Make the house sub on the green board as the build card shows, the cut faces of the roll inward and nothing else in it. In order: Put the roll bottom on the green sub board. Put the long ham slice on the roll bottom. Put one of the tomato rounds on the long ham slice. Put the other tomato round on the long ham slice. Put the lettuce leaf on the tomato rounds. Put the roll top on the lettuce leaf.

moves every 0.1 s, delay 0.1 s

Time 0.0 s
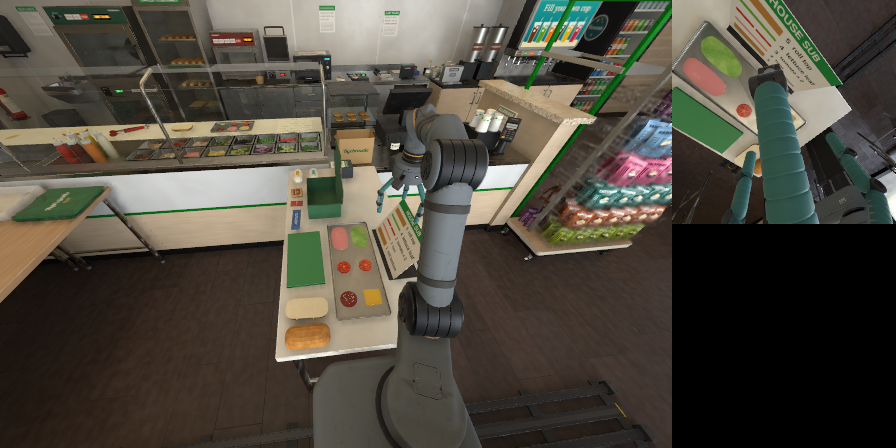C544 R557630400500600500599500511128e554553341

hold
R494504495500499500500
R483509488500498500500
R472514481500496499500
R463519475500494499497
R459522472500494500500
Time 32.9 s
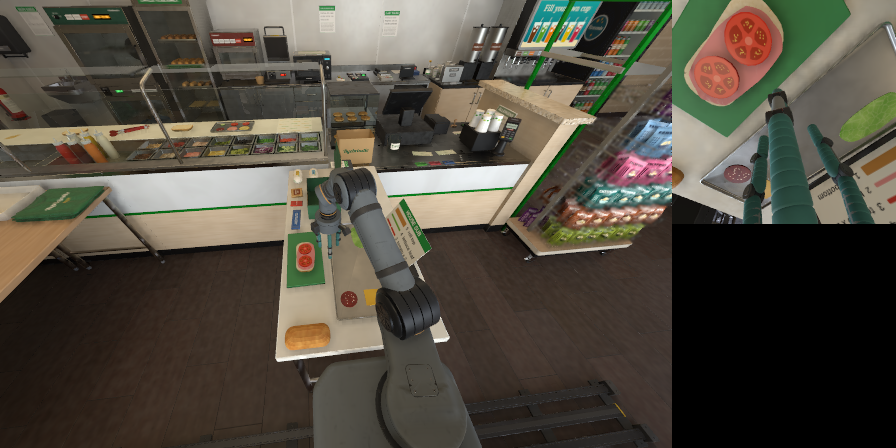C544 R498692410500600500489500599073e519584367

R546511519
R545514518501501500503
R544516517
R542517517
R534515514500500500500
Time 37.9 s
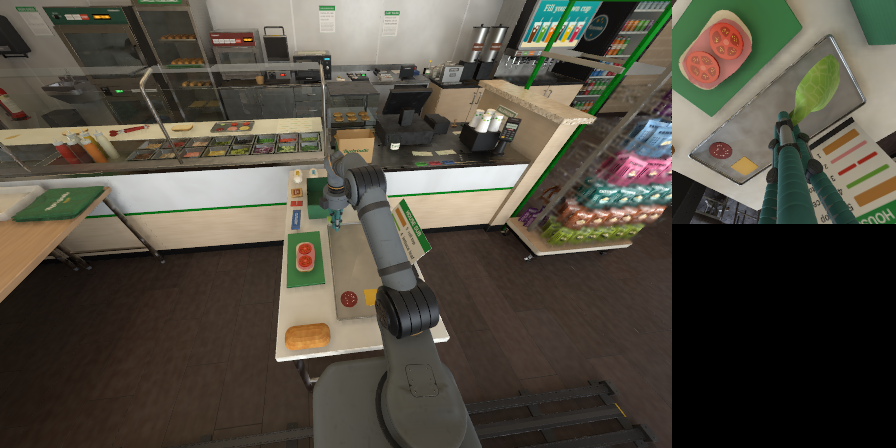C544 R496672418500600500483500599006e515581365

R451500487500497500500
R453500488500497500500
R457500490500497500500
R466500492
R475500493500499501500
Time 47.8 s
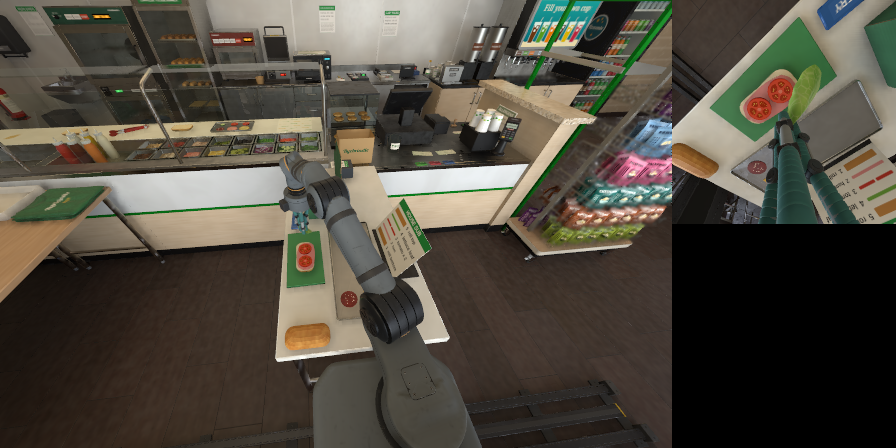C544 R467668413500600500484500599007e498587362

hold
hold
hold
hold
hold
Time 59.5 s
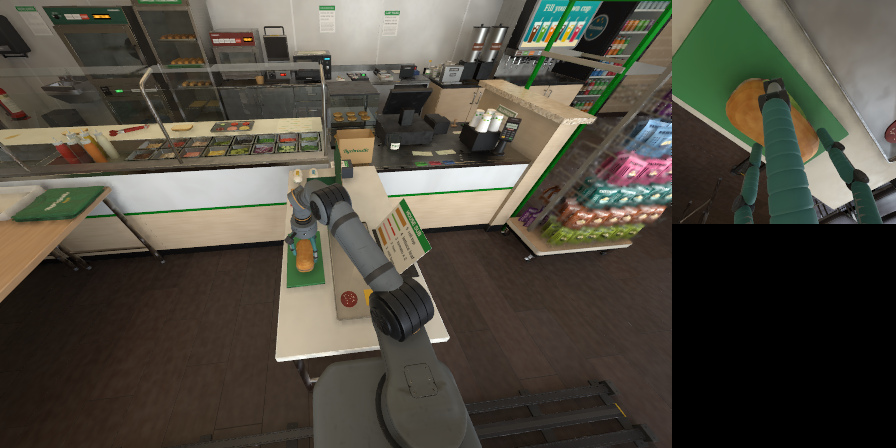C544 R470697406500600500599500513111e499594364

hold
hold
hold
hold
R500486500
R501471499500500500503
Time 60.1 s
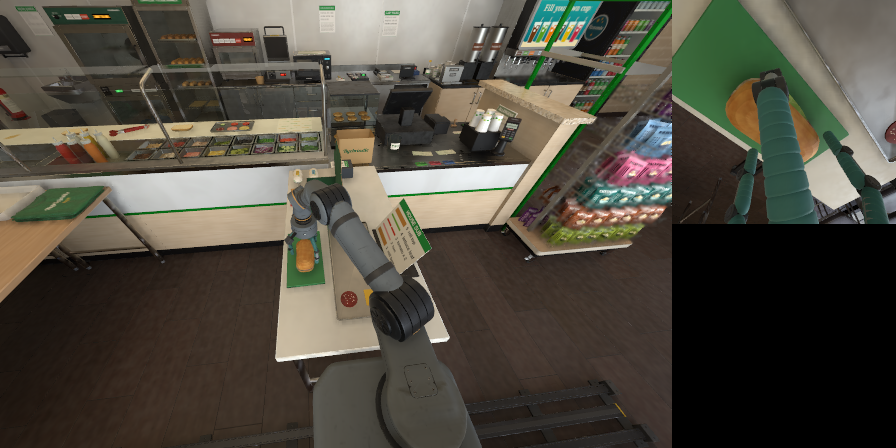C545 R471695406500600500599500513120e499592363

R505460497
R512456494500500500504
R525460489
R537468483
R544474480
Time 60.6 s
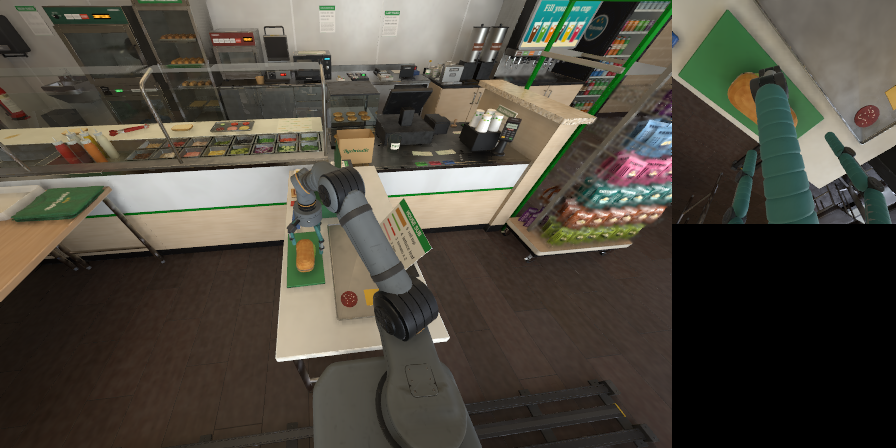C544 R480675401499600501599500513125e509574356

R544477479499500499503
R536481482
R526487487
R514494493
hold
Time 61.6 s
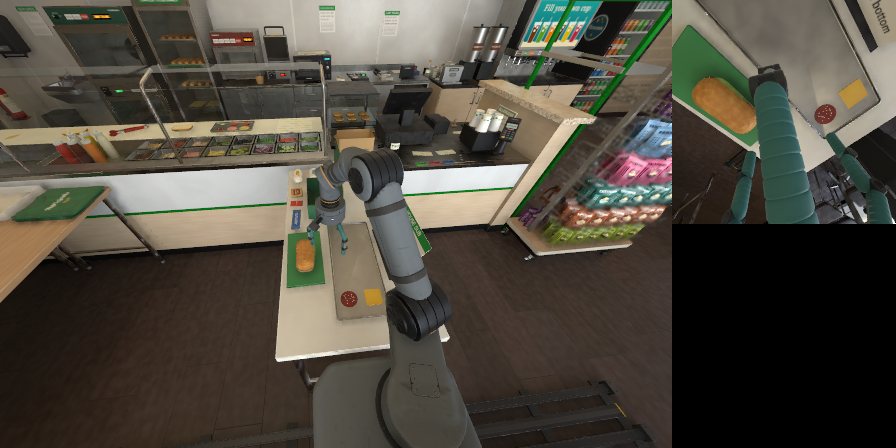C544 R497666393500600500599500513128e522563349

hold
hold
hold
hold
hold
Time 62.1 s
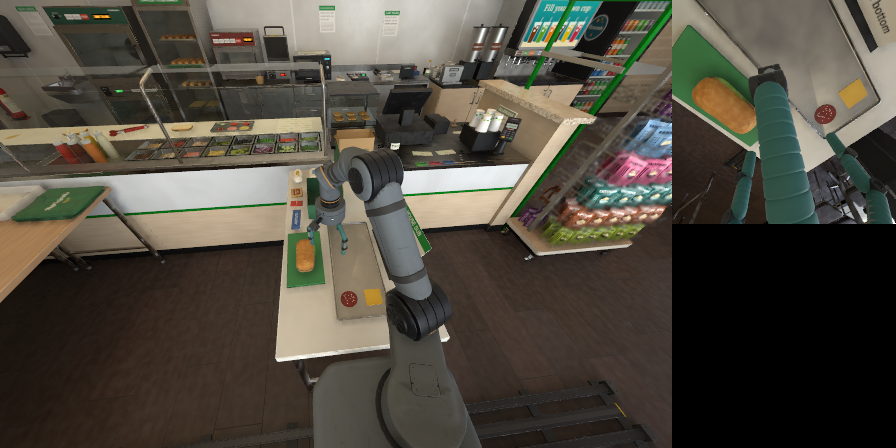C544 R497666394500600500599500513128e522563349

done
